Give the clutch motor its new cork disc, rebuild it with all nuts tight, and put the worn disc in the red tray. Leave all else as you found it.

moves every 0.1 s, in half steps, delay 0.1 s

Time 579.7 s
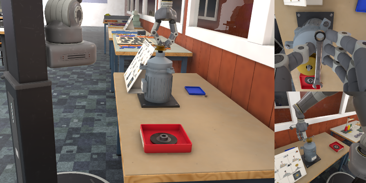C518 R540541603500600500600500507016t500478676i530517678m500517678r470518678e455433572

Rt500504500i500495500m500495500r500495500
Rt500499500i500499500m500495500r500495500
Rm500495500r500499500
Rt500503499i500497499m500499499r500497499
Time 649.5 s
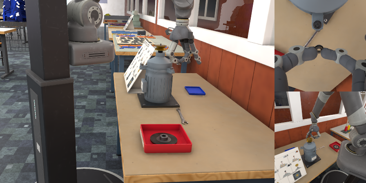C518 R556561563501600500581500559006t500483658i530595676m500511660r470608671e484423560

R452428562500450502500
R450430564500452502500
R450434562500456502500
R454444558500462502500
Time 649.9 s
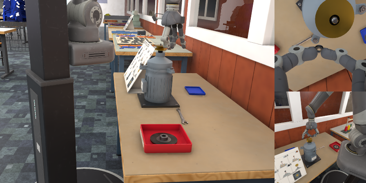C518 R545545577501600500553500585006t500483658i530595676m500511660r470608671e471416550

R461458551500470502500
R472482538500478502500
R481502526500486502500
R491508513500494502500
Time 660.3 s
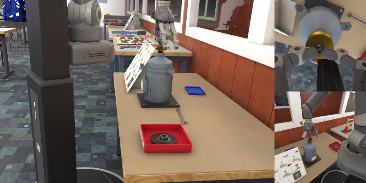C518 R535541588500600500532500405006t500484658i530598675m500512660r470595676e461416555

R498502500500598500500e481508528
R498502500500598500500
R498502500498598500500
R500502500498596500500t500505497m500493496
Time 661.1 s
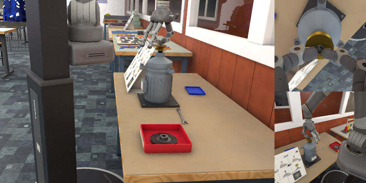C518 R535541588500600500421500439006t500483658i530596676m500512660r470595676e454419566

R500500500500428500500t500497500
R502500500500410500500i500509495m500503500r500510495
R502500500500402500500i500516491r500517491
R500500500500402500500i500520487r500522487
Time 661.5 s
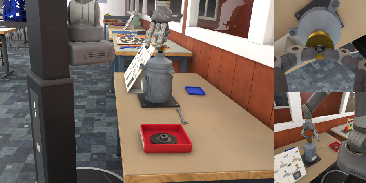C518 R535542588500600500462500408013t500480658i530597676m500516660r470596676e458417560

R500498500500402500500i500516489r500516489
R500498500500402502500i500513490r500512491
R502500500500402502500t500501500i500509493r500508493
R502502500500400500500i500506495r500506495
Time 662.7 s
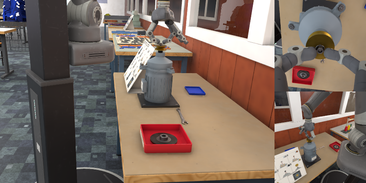C518 R535542589500600500594500534013t500481658i530624657m500517660r470624657e465415549

R500500500500402500500
R500500500500402500500
R500500500500402500500
R500500500500402500500
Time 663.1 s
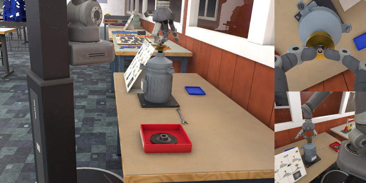C518 R535542589500600500545500590013t500481658i530624657m500517660r470625657e466414547

R500500500500402500500e500500502
R500500500498402500500
R498500502498402500500
R500500500500402500500
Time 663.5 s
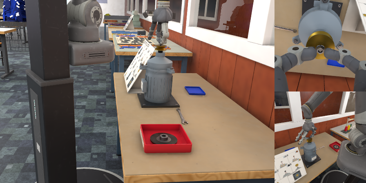C518 R535542589500600500470500595013t500481658i530624657m500517660r470625657e466414547

R500500498500400500500
R500500498500404500500
R500500500500436502500
R500500500500476500500
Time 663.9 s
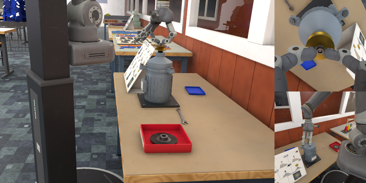C518 R535542589500600500413500549013t500481658i530624657m500517660r470625657e467414545

hold
hold
Rt500502500m500497500
Rt500505500m500495500
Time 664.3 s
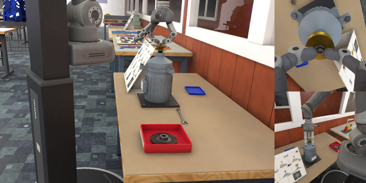C518 R535542589500600500408500539013t500481658i530624657m500517660r470625657e467414545

Rm500495500
Rt500504500m500495500
Rt500499500m500498499
R500500500t500501498i500498502m500495497r500497502
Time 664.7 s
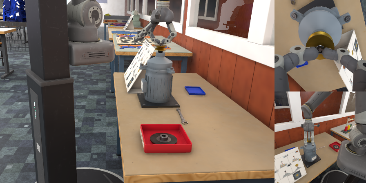C518 R535542589500600500408500539006t500484658i530624657m500514661r470625657e467414545

R500500500500502500500t500502498i500495504r500493506
R500500500500520500500t500503498i500494505m500495497r500493506
R500500500500546500500i500494505m500494497r500494505
R502500500500572500500t500504498i500492506r500492506
R502500500500590500500i500492506m500493497r500492506
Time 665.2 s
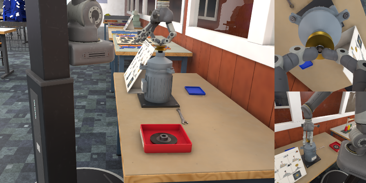C518 R534542589500600500416500554006t500484658i530619662m500513660r470618662e467414545

R502500500500598500500t500505497i500492506m500492496r500492505
R502500500500600500500i500492505m500491496r500492505
R502500500500598500500i500492505r500492505
R502500500500598500500r500492505
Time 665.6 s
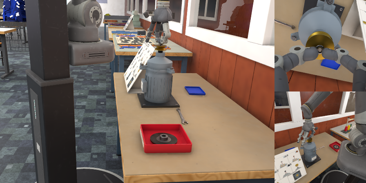C518 R535542589500600500474500597006t500484658i530610669m500513660r470609669e467414546

R502500498500598500500t500506497i500493504r500492505e493502511
R502500498500600500500r500493504
R500502498500600500500
R500502498500600500500i500496502
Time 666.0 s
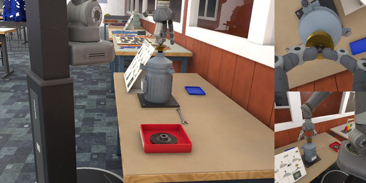C518 R535542589500600500548500588006t500484658i530602673m500513660r470600674e466415548

R500502498500598500500
R500502498500598500500
R500502498500598500500
R500502498500600500500i500498501r500499500
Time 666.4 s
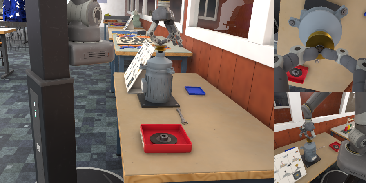C518 R535542589500600500596500529006t500484658i530598675m500513660r470598675e465415550

R500502498500600500500
R500502498500598500500e489502515
R500502498500598500500r500498501
R500502498498600500500
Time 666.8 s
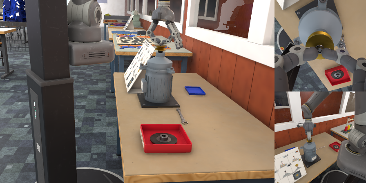C518 R535542589500600500589501454006t500484658i530597676m500513660r470596676e463415552

R500502498498600500500
R498502498500598500500
R498502500500598498500
R500502500500598500500
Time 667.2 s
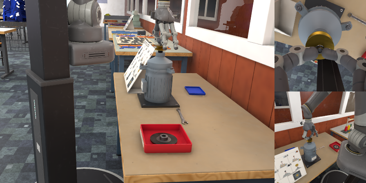C518 R535542588500600500532500405006t500484658i530597676m500513660r470595677e461416555

R500502500500600500500e483508531
R500502500498600500500
R500502500498598500500
R500502500500596500500t500505497m500493496
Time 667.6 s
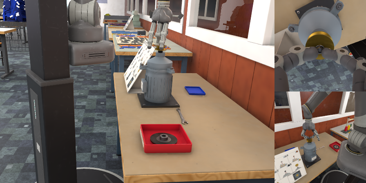C518 R535542588500600500457500410006t500484658i530597676m500513660r470595677e458417561

R500502500500562500500t500502499m500497499
Rt500499500m500501500
R500502500500480500500t500498500m500502500
R500502498500452500500t500496500m500504500
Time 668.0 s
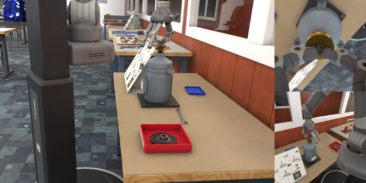C518 R535542589500600500421500439006t500484658i530597676m500513660r470595677e455419566

R500500498500428500500
R500500500500410500500t500497500
R500500500500402500500t500499500i500509495r500510495
R502498500500402500500i500516490r500517491
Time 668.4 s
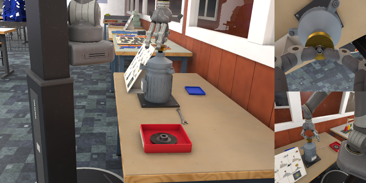C518 R535542588500600500462500408013t500481658i530597676m500517660r470595677e458417560

R502498500500402500500i500517490r500521487
R500500500500400502500t500501500i500516489r500519487
R500500500500402502500i500514490
R500500500500402500500i500510492r500509493
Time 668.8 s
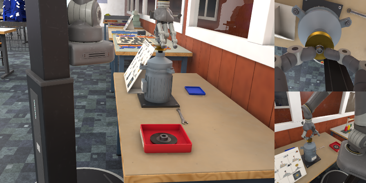C518 R535542588500600499537500407014t500480658i530614666m500517660r470615665e462416555

R500500500500402500500
R500500500502402500500i500503497r500503497
R502500502502400500500i500501499
R500500500500402500500r500502498
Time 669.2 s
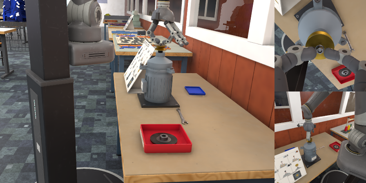C518 R535542589500600500591500458013t500481658i530624658m500517660r470623659e464415551

R500500500500402500500r500504497
R500500500500402500500
R500498500500402500500r500502498
R500498500500402500500
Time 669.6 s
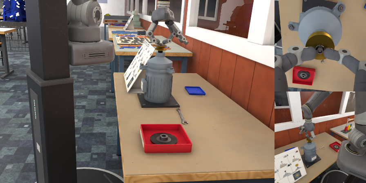C518 R535542589500600500594500533013t500481658i530625657m500517660r470624658e465415549

R500500500500402500500
R500500500498402500500
R500500500498400500500
R500500500500400500500
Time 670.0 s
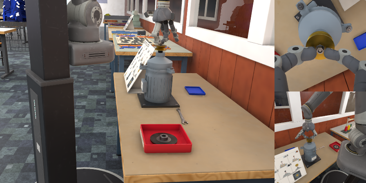C518 R535542589500600500545500589013t500481658i530625657m500517660r470625657e466415547

R500500500500402502500
R500500500500402502500e500500502
R500502500500402500500
R498502500500402500500
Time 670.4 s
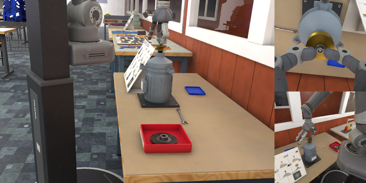C518 R535542589500600500470500595013t500481658i530625657m500517660r470625657e467415547

R500500498500402500500
R500498498500404500500
R500500500500436500500
R500500500500476500500
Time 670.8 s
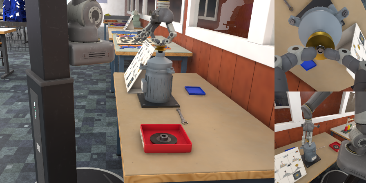C518 R535542589500600500417500556013t500481658i530625657m500517660r470625657e468414545

hold
hold
Rt500502500m500497500
Rt500505500m500495500
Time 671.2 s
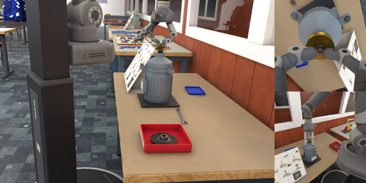C518 R535542589500600500408500539013t500481658i530625657m500517660r470625657e468414545

Rm500495500
Rt500504500m500494500
R500500500t500499500m500499499
Rt500501498i500498501m500496497r500499501
Rt500502498i500495504m500494496r500494505
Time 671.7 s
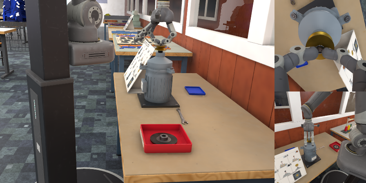C518 R534542589500600500408500539006t500484658i530625657m500513661r470624657e468414545

Ri500493506m500495497r500493506
R500500500500502500500t500503498i500493506m500494497r500492506
R500500500500522500500t500504498i500492506r500492506
R500500500500546500500i500492506m500493497r500492506
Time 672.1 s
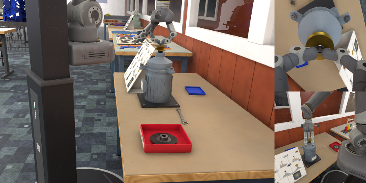C518 R534542589500600500409500542006t500484658i530617663m500513660r470617663e468414545

R502500500500570500500t500505497i500492505m500492496r500492505
R502500500500590500500i500492505m500491496r500492505
R502500500500598500500i500492505r500492505
R502500500500600500500i500492505r500492505
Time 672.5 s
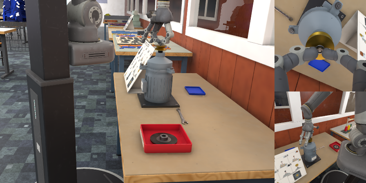C518 R534542589500600500447500585006t500484658i530608669m500513660r470607670e467414546

R502500500500600500500i500492505r500492505
R502500498500600500500t500506497i500493504r500493503
R502500498500598500500e493500511
R502502498500598500500
